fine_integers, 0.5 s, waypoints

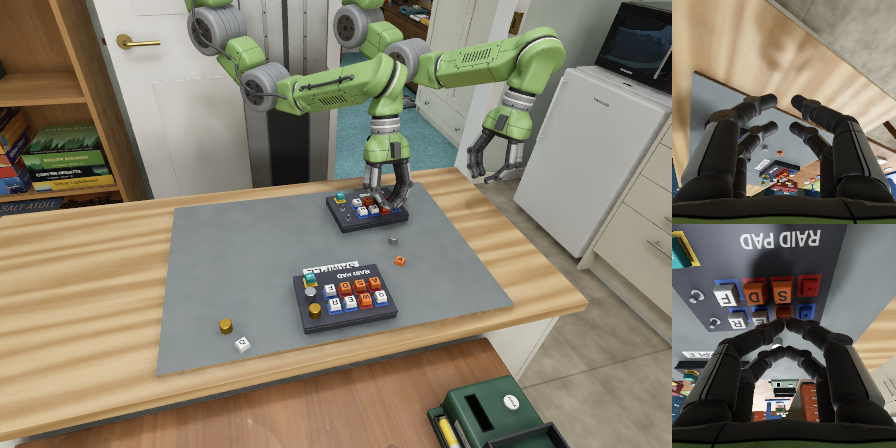R 482 161 66, 34 6 -94, -12 99 2, 1, tips 18 -6 146, 18 10 146, -18 6 146, -18 -5 146. L 468 388 111, 13 -20 -97, 84 54 0, 14, tips 18 15 147, 18 -15 147, -18 -15 147, -18 15 147. Base. Camera 1118 -107 546, -76 18 -63, 20 98 4
48153,16137,6628,-1635,27908,576,67,1754,-649,14584,1842,1017,14650,-1842,564,14551,-1842,-501,14561,46831,38773,11120,14070,25643,-1729,1435,1804,1500,14654,1842,-1535,14675,-1842,-1487,14679,-1842,1500,14660,0,0,0

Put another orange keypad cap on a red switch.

47938,15977,5808,-1662,28046,421,0,1856,1458,13369,1842,-2170,12737,-1842,-2263,12728,-1842,2308,12750,46891,38761,11100,14071,25650,-1734,1452,1803,1572,14627,1842,-1556,14678,-1842,-1483,14710,-1842,1508,14712,3,6,1
